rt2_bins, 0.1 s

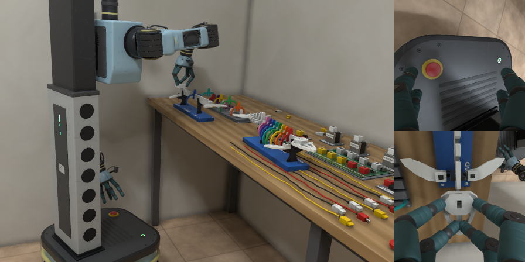R 478 55 878, -6 13 -99, -94 33 10, 35, tips 18 -26 131, 19 26 131, -19 5 130, -19 -5 130. L 126 108 345, 19 -50 -85, -5 -87 50, 112, tips 19 66 131, 19 -66 131, -19 -66 131, -19 66 131. Base. Camera -764 -1355 1173, 67 69 -27, 73 -68 5

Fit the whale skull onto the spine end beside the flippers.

0 128 128 127 127 125 128 209 128 128 128 128 128 128 128 128 128 128 128 128 128 128 128 128 128 128 0 128 128 128 128 128 128 128 128 128 128 128 128 128 128 128
